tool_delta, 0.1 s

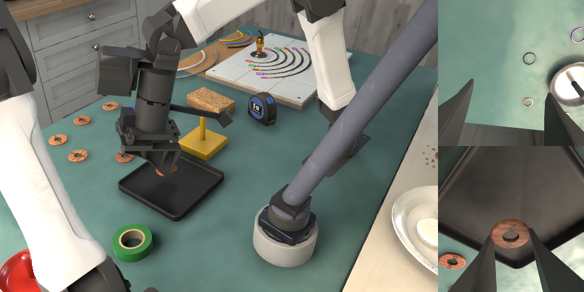R -86 463 574, -20 98 -7, 34 0 -94, 39. L -371 389 477, 3 100 1, -63 3 -78, 75. Camera 505, 2 59 81, 100 -3 0

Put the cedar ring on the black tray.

R503506515500498499490
